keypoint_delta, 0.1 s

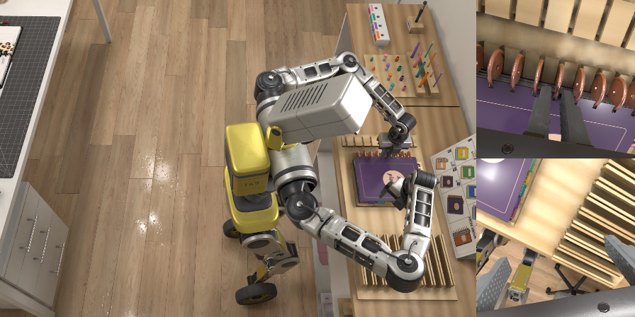R 532 1296 582, -1 100 6, 65 5 -76, 110. L 593 1444 875, -1 100 0, 100 1 0, 12. Base. Camera 2310, 1 86 51, 100 -1 0

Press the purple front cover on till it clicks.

R491491486496508480509495492 L501507489 B500500500
